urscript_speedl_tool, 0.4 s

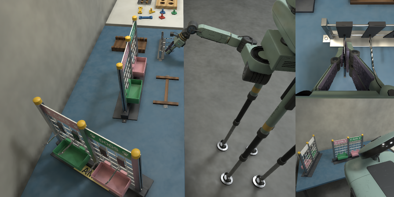R 147 889 1241, -58 81 6, 11 1 99, 3. Base. Camera 931, 0 75 66, 100 0 0

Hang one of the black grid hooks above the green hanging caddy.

speedl(in_tool([0.024, -0.004, -0.036, 0.00, 0.00, 0.00]), a=5)
rq_move(255)
set_base([0.000, 0.000, 0.000])
